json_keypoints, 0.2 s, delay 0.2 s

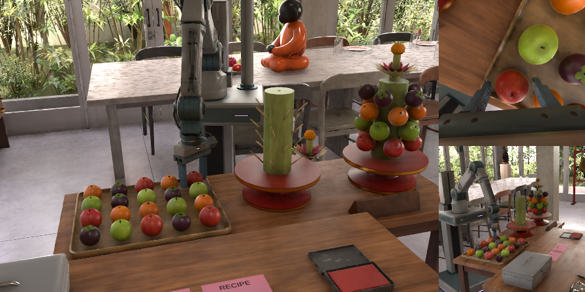R 550 -1 34, 0 -1 -100, 80 -61 1, 71. Base. Camera 1686 184 590, -93 -8 -37, -8 100 -2
{"arm": {"points": [549.7, 0.3, 153.9, 513.3, 26.7, 33.7, 585.7, -28.5, 34.1]}, "base": [0.0, 0.0, 0.000]}

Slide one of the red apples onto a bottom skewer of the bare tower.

{"arm": {"points": [549.7, 0.4, 153.8, 525.0, 17.9, 33.6, 574.1, -19.5, 34.0]}}
